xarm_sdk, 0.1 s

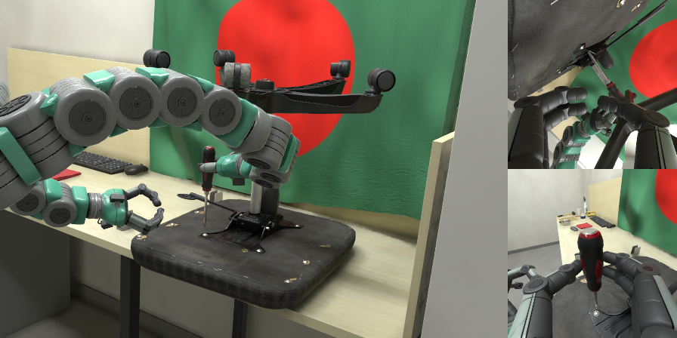R 785 -340 254, 49 84 -25, 86 -50 -1, 25, tips 0 -21 144, 12 21 146, -12 20 145. L 683 -266 156, 75 -65 -13, 57 53 63, 12, tips 0 15 129, 12 -14 130, -12 -14 130. Camera -405 -931 591, 90 36 -25, 39 -92 7
right.set_servo_cartesian([784.8, -340.5, 253.7, -178.0, -75.7, 57.8])
right.set_gripper_position(168)
right.move_thumb(0.0, -21.3, 144.4)
right.move_index(11.5, 21.2, 145.9)
right.move_middle(-11.5, 20.4, 145.5)
left.set_servo_cartesian([682.5, -266.4, 156.4, 101.5, 50.3, 58.0])
left.set_gripper_position(83)
left.move_thumb(0.0, 15.3, 129.2)
left.move_index(11.5, -14.3, 130.2)
left.move_middle(-11.5, -13.9, 130.3)

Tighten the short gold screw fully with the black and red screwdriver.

right.set_servo_cartesian([783.2, -344.5, 242.7, -177.2, -75.3, 63.1])
right.set_gripper_position(70)
right.move_thumb(0.0, 5.0, 132.3)
right.move_index(11.5, -2.4, 135.9)
right.move_middle(-11.5, -2.1, 136.0)
left.set_servo_cartesian([683.2, -265.0, 156.6, 101.4, 50.4, 57.9])
left.set_gripper_position(84)
left.move_thumb(0.0, 15.4, 129.2)
left.move_index(11.5, -14.4, 130.2)
left.move_middle(-11.5, -13.9, 130.2)
